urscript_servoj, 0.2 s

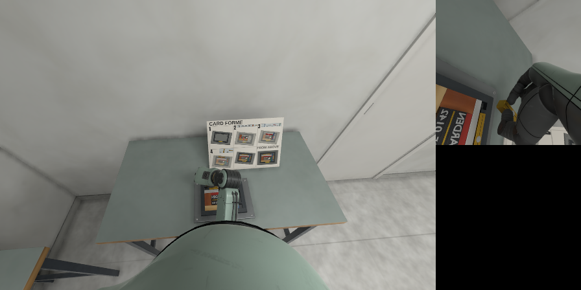R joints -4 -4 120 31 -86 -79, 500 131 102, 39 -7 -92, 15 99 -1, 3, tips 23 39 129, 24 70 130, 8 54 75, -14 52 67. Torso joints 781. Base. Head 10 50. Camera 106 13 877, 63 11 -77, 17 -99 0
servoj([-0.0688, -0.0736, 2.0964, 0.5376, -1.5030, -1.3791])
rq_move(247)
set_thumb([0.023, 0.039, 0.129])
set_index([0.024, 0.070, 0.130])
set_middle([0.008, 0.054, 0.075])
set_ring([-0.014, 0.052, 0.067])
set_torso([0.781])
set_base([0.000, 0.000, 0.0000])
set_head([0.1695, 0.8734])

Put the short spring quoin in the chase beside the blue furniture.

servoj([0.0921, -0.0195, 2.0350, 0.6506, -1.6482, -1.5942])
rq_move(255)
set_thumb([0.024, 0.046, 0.126])
set_index([0.025, 0.064, 0.127])
set_middle([0.008, 0.054, 0.076])
set_base([0.000, 0.000, 0.0003])
